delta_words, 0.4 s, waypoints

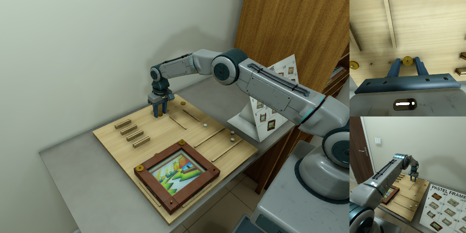R -44 699 879, 0 100 -1, -75 -1 -66, 41. Base. Camera 731, 3 63 77, 100 -4 0

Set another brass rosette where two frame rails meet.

R right 0 close 40 B500500500
